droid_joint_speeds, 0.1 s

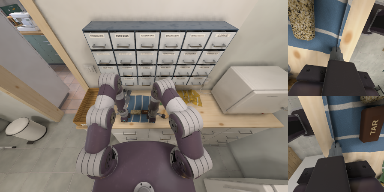R joints -21 44 32 97 1 7 -70, 376 -67 13, -1 0 -100, 100 0 -1, 2. L joints -5 60 1 119 -84 0 -1, 381 158 13, -1 0 -100, -100 0 1, 2. Torso joints 810. Base. Head 0 52. Camera 16 0 829, 62 0 -78, 0 -100 0

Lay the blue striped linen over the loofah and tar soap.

[0.00, -0.05, 0.00, 0.04, 0.00, 0.01, 0.00, 1.00, 0.01, 0.21, -0.49, 0.27, -0.04, 0.00, 0.02, 0.98, 0.001, 0.000, 0.000, 0.00, 0.00, 0.00]
